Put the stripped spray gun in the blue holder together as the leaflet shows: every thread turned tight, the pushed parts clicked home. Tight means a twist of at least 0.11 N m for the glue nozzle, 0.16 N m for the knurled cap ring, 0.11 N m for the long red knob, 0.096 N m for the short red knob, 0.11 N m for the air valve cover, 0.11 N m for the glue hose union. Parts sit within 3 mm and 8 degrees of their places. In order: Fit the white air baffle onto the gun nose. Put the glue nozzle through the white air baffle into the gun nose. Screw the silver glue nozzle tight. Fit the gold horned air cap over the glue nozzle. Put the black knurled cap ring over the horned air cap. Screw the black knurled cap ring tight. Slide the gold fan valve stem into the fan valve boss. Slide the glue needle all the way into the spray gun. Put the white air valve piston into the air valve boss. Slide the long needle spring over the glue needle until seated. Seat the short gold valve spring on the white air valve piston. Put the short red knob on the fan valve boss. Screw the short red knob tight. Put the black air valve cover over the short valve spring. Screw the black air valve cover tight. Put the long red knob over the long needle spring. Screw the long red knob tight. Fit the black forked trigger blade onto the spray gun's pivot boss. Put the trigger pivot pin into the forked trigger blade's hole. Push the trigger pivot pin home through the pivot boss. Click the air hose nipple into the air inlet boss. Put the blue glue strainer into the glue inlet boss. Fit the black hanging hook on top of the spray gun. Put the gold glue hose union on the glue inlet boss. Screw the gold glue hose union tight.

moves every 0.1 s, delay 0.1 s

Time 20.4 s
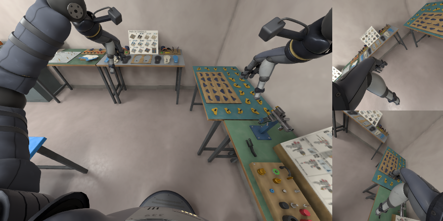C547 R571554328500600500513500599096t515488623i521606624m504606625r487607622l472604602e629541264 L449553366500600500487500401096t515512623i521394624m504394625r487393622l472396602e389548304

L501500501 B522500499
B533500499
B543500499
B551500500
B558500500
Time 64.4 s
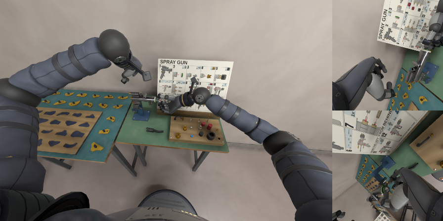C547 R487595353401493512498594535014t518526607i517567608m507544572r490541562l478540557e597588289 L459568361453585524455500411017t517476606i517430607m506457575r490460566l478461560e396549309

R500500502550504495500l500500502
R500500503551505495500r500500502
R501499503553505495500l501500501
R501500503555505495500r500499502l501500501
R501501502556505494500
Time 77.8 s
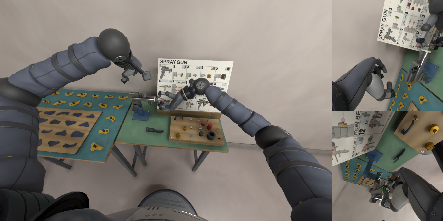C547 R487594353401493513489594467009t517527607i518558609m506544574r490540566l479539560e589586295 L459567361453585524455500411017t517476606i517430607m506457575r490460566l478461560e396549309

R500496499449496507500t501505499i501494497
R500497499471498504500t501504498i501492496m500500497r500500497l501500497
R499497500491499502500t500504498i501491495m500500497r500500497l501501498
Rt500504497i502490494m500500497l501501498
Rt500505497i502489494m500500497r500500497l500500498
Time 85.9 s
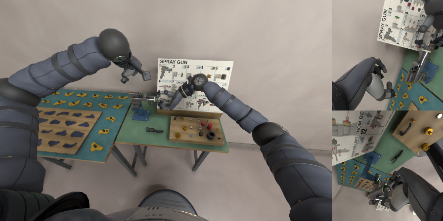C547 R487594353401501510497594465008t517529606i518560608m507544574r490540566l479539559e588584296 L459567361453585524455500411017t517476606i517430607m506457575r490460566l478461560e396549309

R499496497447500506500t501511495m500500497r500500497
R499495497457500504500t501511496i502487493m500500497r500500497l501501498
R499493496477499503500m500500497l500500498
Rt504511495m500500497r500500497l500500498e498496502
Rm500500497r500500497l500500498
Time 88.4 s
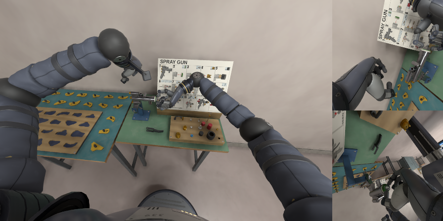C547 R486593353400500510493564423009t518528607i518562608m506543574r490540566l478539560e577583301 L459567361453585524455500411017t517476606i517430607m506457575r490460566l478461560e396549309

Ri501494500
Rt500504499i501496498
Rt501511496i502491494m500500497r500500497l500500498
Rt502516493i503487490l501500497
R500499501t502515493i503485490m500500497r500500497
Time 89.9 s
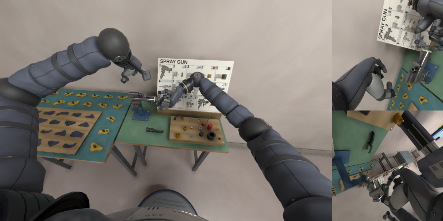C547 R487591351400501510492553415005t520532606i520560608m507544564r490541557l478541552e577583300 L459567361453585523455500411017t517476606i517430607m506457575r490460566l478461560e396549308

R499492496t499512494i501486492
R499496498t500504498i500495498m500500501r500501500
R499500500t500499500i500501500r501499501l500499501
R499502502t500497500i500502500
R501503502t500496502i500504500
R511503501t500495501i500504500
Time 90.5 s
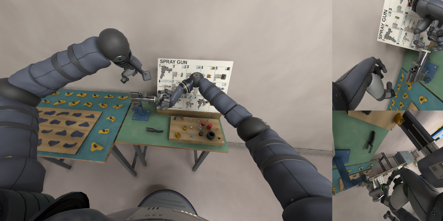C547 R487592353400500509492553416009t520530607i520563609m507544564r491540557l478541552e575583302 L459567361453585524455500411017t517476606i517430607m506457575r490460566l478461560e396549309

R521502499t498496500i498506500m500499504r500499502l500500502
R516500498t498498499m500500506r499501505l501498503
R506500499t498500499i498502499m500500506r499500505l501499505
Rm500500506r500499504
Rt499500500r500499503l500500503
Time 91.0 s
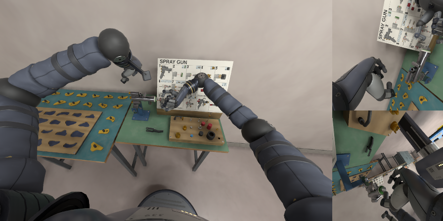C547 R492592353400500510492553415015t518526607i518568608m507544570r490540562l479539556e579584300 L459567361453585524455500411017t517476606i517430607m506457575r490460566l478461560e395549309

Rt499500500m500500503
R501500500r500500502l500500502
Rr500501501
R501499500r500501501
hold
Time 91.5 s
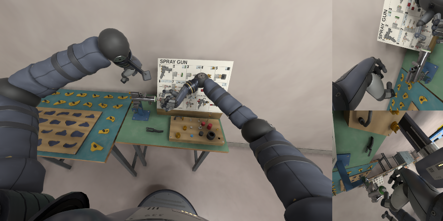C547 R492593353400501509492553415014t517526607i518568608m507543574r490540565l478539559e579584300 L459567361453585524455500411017t517476606i517430607m506457575r490460566l478461560e396549309

R501500500r500500501
hold
hold
Rt500499501i499501502m500500501
Rt501494509i499509511m499501512
Rt500481517i501523517m498514535
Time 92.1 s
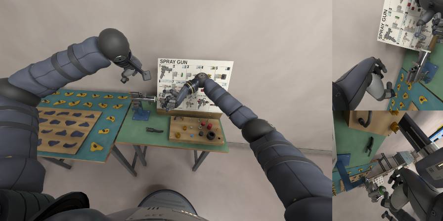C547 R493593353400501510492553415015t517526607i517569609m507543575r490540566l478539559e579584300 L459567361453585524455500411017t517476606i517430607m506457575r490460566l478461560e396549309

Rt499470515i503532513m499537546
Rt500469507i505524505m501557536
Rt499481500i506511500m502542517
Rt498491499i504505499m501526502
Rt498497499m500512499
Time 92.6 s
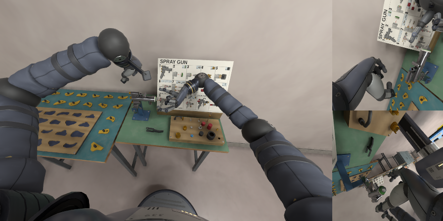C547 R493593353400501510492553415093t517491624i521602625m506594626r490540566l478539559e579584300 L459567361453585524455500411017t517476606i517430607m506457575r490460566l478461560e396549309

hold
Rt499504501i500498501m500498500
R503499500505495496500t500515501i500486501m500488500
R507498500512488491500t500516501i500485501m500488500
R508496500515483488500t500513500i500489500m500488500e489468514
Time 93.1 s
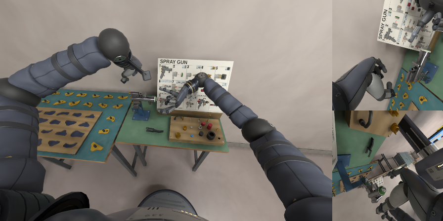C547 R493593352400503507496555417092t515493624i523601626m506600625r490540566l478539559e579582301 L459567361453585524455500411017t517476606i517430607m506457575r490460566l478461560e396549309

R507497499516482487500t500512500i500490500m500488500e490463514
R506497497517483487500t500514500i500489500m500488500e493466511
R506497495517483487500t500515500i500489500m500488500
R505498494516482487500i500489500m500488500e494472505
R504499493516482487500t500503500i500498500m500498500r500500499e496471504
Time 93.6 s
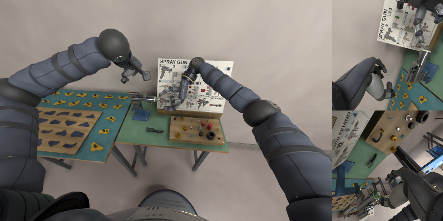C547 R498592350408531477538575446046t515518624i523579626m506579625r490540566l478539559e574563307 L459567361453585524455500411017t517476606i517430607m506457575r490460566l478461560e396549309

R504500492517483488500t500497500i500499500m500499500r499500500
R504502491517483488500t500501500i500497500m500498500r499500500
R505504489517483488500t501514497i500490498m500491498r500501498l501500498
R506506488517482489500t500503500i500496500m500496500r501500500l501500500
R507508487517482489500t500508498i500495499m500496499r500500499l500500499
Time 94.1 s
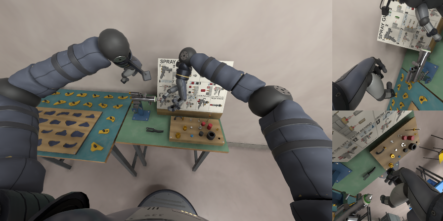C547 R501594345426557465565574483035t515523624i523572625m506573625r490540565l479539559e574554308 L459567361453585524455500411017t517476606i517430607m506457575r490460566l478461560e396549309

R507510486517482488500t499494501i500503501m500502501r500500501l500500501
R508513485517482489500
R509515484516482489500
R510517484516482489500e509491497
R510519484516482489500
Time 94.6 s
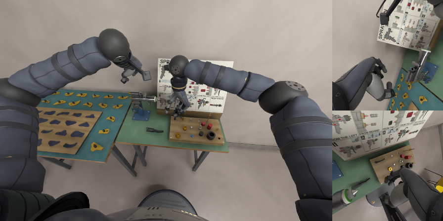C547 R506602337454582466577556530035t515522624i523572626m506572625r490540566l479539559e579550307 L459567361453585524455500411017t517476606i517430607m506457575r490460566l478461560e396549309

R511521485516482489500
R511522485516482489500
R511524486516481489500
R509524488515481489500
R507523490514482489500
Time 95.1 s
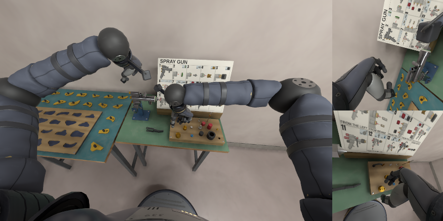C547 R513614330482597483568525569035t515522624i523572626m506572625r490540566l479539559e583548305 L459567361453585524455500411017t517476606i517430607m506457575r490460566l478461560e396549309

R504521493514483489500
R501516496510488492500
R500511498
R501507500
R501503500500500500500
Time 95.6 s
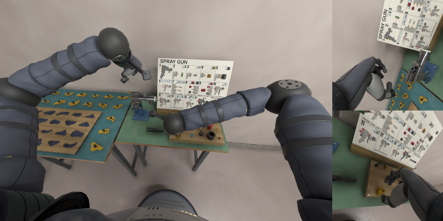C547 R516624327500600500550500587035t515522624i523572626m506572625r490540566l479539559e580550307 L459567361453585524455500411017t517476606i517430607m506457575r490460566l478461560e396549309

hold
hold
hold
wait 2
R499500500
hold
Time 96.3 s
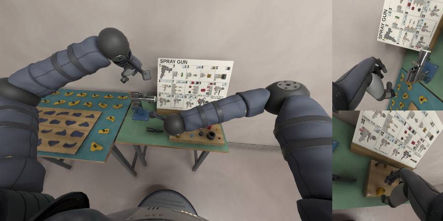C547 R516624327500600500550500587035t515522624i523572626m506572625r490540566l479539559e579550307 L459567361453585524455500411017t517476606i517430607m506457575r490460566l478461560e396549309

hold
hold
R500506500e498501501
R501513500e497504501
R501517500
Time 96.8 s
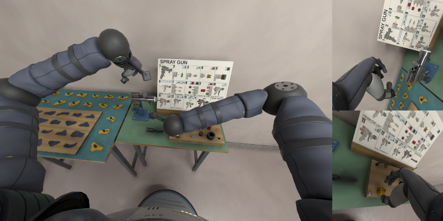C547 R516628327500600500550500587035t515522624i523572626m506572625r490540566l479539559e578552307 L459568361453585524455500411017t517476606i517430607m506457575r490460566l478461560e396549309

R500517500t500504500i500495500m500496500
R500512500t500505500i500494500m500495500
R500508500i500494500m500495500
Rt500504500i500494500m500495500
Rt500503500i500494500m500495500
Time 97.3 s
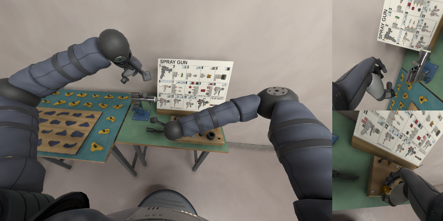C547 R516634327500600500550500587024t515527624i523565626m506566625r490540566l479539559e578556307 L459567361453585524455500411017t517476606i517430607m506457575r490460566l478461560e396549309

Rt500503500i500494500m500495500
R501500499t500503500i500494499m500498500
Ri500498499m500499499
Rt501510497i499496498m500496498r500500498l500500498
R500500500t501512496i499496498m500495497r500500497
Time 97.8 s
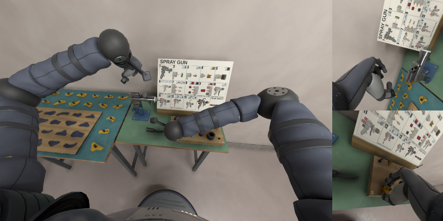C547 R516634327500600500550500587019t515528624i524560625m506563625r490540565l479539559e578555307 L459567361453585524455500411017t517476606i517430607m506457575r490460566l478461560e396549309

Rt501510498m500496499l501500497
Rt501510498i499495499m500494498r500500497
Rr500500497l501501498
R500499500t501511497i499494499m500493498l500500498
R500492501500499505500r500500497l500500498
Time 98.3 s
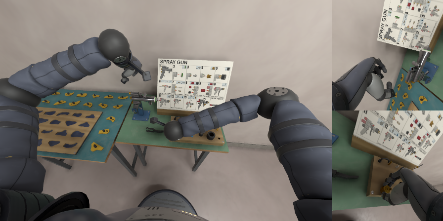C547 R516634327500600500550500587017t515529624i523560626m506563625r490540561l479540555e578555307 L459567361453585524455500411017t517476606i517430607m506457575r490460566l478461560e396549309

R501484502499499510500
R502480505498499517500r500501497l500501498
R501479508498498523500e546495481
R500478513499497526500t501512497l500501498e546497477
R498477516500496526500r500501498l500501498
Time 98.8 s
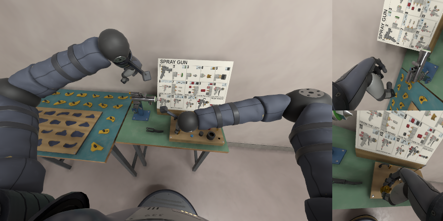C547 R515624330471596497545516588017t515530624i523560626m506563626r490541558l479541553e592553302 L459567361453585524455500411017t517476606i517430607m506457575r490460566l478461560e396549309

R497476519501496526500t501514496i499493497m499492496
R497476520502497526500t502515495m499491496r499501499
R496475521503497527500t502516495i499493497r499502499
R495475520504498527500e520511481
R495476520504499526500r500501500e516511484
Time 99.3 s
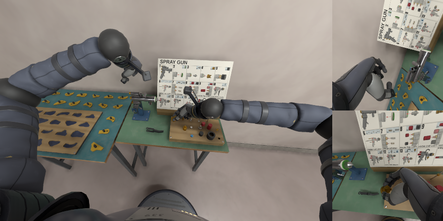C547 R511609342426568497526531591016t515530624i524559625m506563626r490543556l478542551e613558287 L459567361453585524455500411017t517476606i517430607m506457575r490460566l478461560e395549309

R494476519505499526500e511515487
R493478516506500526500e508522488
R491480514506502526500e503530490
R489484511506503526500
R486488507506504525500
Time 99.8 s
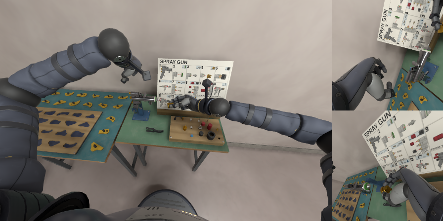C547 R506596350405530503513531594016t515530624i524559625m506563626r490543556l478542551e616566282 L459567361453585524455500411017t517476606i517430607m506457575r490460566l478461560e396549309

R484494505505504522500
R484498503503504518500
R487500502502503510500
R491500501501502504500
R495499500500501501500t501510497i499496499m500493497
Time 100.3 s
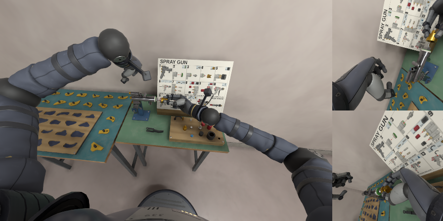C547 R499593352400500510509527596016t515530624i524559625m506563626r490543556l478542551e608592277 L459567361453585524455500411017t517476606i517430607m506457575r490460566l478461560e396549309

hold
hold
hold
R498499501500499499500
R497498501499499497500
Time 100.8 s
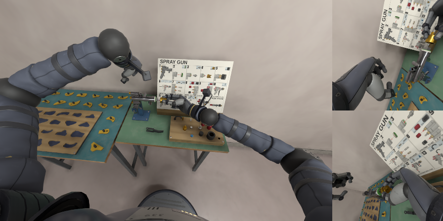C547 R498593353400500509509527596017t515530624i524560625m506563626r490543556l478542551e607593277 L459567361453585524455500411017t517476606i517430607m506457575r490460566l478461560e396549309

R496498501
R495500501
R494500501
R494500500
R495500500
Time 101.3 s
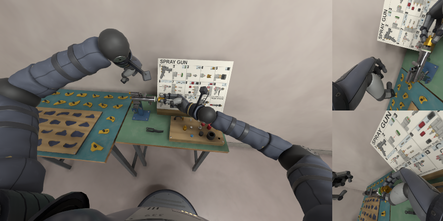C547 R495592353400503509509528596017t515530624i524560625m506563626r490543556l478542551e606592279 L459567361453585524455500411017t517476606i517430607m506457575r490460566l478461560e396549309

R496500500
R497500500
R498500500499500500500
R498500500490500501500e502484510
R497500501483500501500
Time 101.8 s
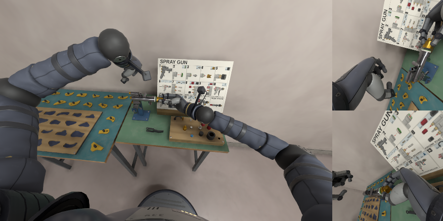C547 R493593353400502509509530595017t515530624i524560625m506563626r490543556l478542551e604593280 L459567361453585524455500411017t517476606i517430607m506457575r490460566l478461560e396549309

R498500500495500500500t500511497m500492496
R499500499511500498500t500513496i499494498m500491496
R500499499513500499500t500511498i499496499m500493497
R501499500507500500500t500512497i499495499m500492497
R500500500t500510498i499496499
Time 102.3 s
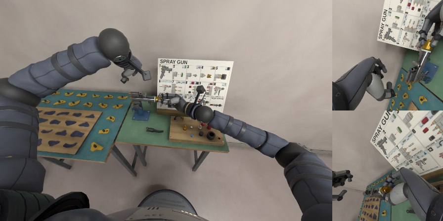C547 R493592353400503509510528595017t514530624i523559625m506563625r490543556l478542551e604592281 L459567361453585524455500411017t517476606i517430607m506457575r490460566l478461560e396549309

Rt501511497
hold
hold
R499499500500499498500
R497499501500498497500
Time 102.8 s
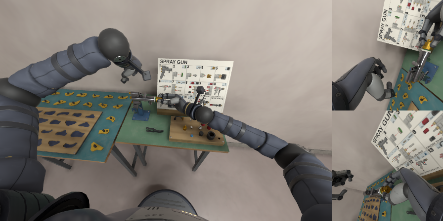C547 R493592353400503509510528596017t515530624i523559626m506563625r490543556l478542551e604593281 L459567361453585524455500411017t517476606i517430607m506457575r490460566l478461560e396549309

R495499501
R494500500t501513496i499495498m500492496
R492500500t501515495m500491496
R491499500t502517495i499495498
hold
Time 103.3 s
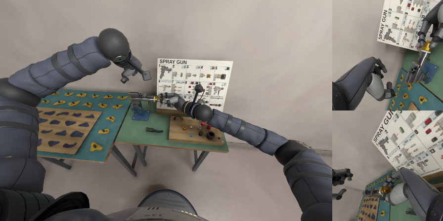C547 R491592354400505508509528596017t514529624i523558625m506562625r490543556l478542551e603590283 L459567361453585524455500411017t517476606i517430607m506457575r490460566l478461560e395549309

hold
R496500499
R498500498500499500500
R498500499
R498500499
hold
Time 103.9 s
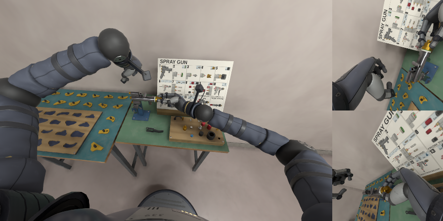C547 R492592354400506508509528596016t515529624i523559625m506563625r490543556l478542551e604590283 L459567361453585524455500411017t517476606i517430607m506457575r490460566l478461560e396549309

hold
Rt500509498i500498499m500495498
Rt500499500i500499500m500499500
Rt500498500i500501500m500502500
Rt500497500i500503500m500503500
Rt500497500i500504500m500505500
Rt500495500i500509500m500506500r500499502l500499501
Ri500510500r500497503l501497503
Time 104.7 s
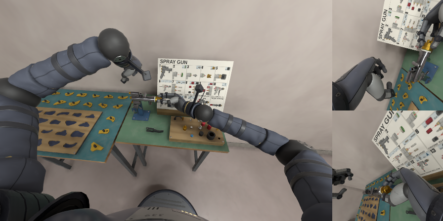C547 R492592353400506507509528596024t515525624i524563625m506567625r490543556l478542551e604590283 L459567361453585524455500411017t517476606i517430607m506457575r490460566l478461560e396549309

Rt500499500i500508500r500499505l501498505
Ri500503500r500499504l500499503
Rl500500502
R508499499t500491500i500508500m500509500r500500502l500500502
R521499498500500499500r500500502
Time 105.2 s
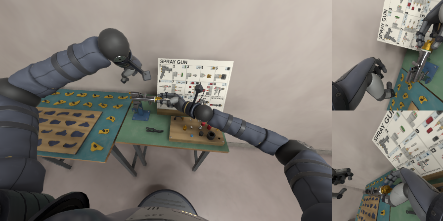C547 R492592353400505507508528596033t515523624i524571625m506571625r490541561l478539556e604590283 L459567361453585524455500411017t517476606i517430607m506457575r490460566l478461560e396549309

R532500496498501493500r500500502
R537501493495504483500r500500502l501500502
R539502490493505477500r500500502e528447495
R540506486492505474500r500500502
R542509484492505473500l500500501
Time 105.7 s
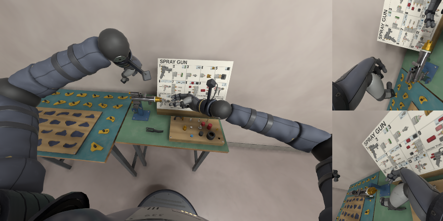C547 R511594350406532512522531592050t515514624i524579625m506579625r490541565l479539559e616574279 L459567361453585524455500411017t517476606i517430607m506457575r490460566l478461560e396549309

R542512481492505474500l500500501
R543514479492506474500
R543516478491506473500e510478490
R542517478491506473500e507481493
R541518478492506474500e504487495
